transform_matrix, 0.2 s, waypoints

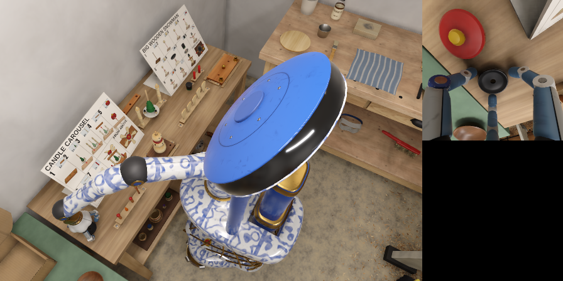R 476 419 15, 0 0 -100, -88 -48 0, 65, tips 0 -40 146, 36 20 146, -35 20 146. Base. Camera -130 453 1281, 25 -45 -86, -87 -48 0
matrix: 0.482 -0.876 -0.002 0.476 -0.876 -0.482 -0.001 0.419 0.000 0.002 -1.000 0.015; gripper: 0.065; thumb: 0.000 -0.040 0.146; index: 0.036 0.020 0.146; middle: -0.035 0.020 0.146
base: 0.000 0.000 0.000

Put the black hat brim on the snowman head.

matrix: 0.473 -0.881 -0.002 0.477 -0.881 -0.473 -0.002 0.419 0.001 0.002 -1.000 0.014; gripper: 0.064; index: 0.035 0.020 0.147
